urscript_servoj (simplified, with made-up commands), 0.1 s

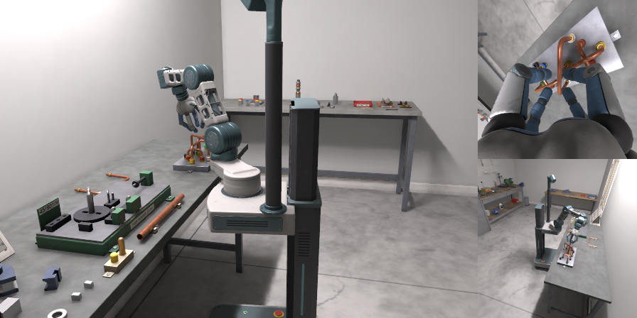R joints 58 -21 21 83 65 64 -99, 337 -494 195, -27 -29 -92, 96 -4 -27, 36, tips 0 -28 157, 28 0 157, 0 28 157, -28 0 158. Torso joints 577. Base. Camera -96 1363 606, 12 -95 -29, -99 -11 -2
servoj([1.0063, -0.3617, 0.3733, 1.4435, 1.1312, 1.1238, -1.7301])
rq_move(197)
set_thumb([0.000, -0.028, 0.157])
set_index([0.028, 0.000, 0.157])
set_middle([0.000, 0.028, 0.157])
set_ring([-0.028, 0.000, 0.158])
set_torso([0.577])
set_base([0.000, 0.000, 0.0000])

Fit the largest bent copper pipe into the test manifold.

servoj([1.0085, -0.3762, 0.3566, 1.4633, 1.1092, 1.1313, -1.6948])
rq_move(198)
set_thumb([0.000, -0.027, 0.158])
set_ring([-0.028, 0.000, 0.157])
set_base([0.000, 0.000, -0.0003])
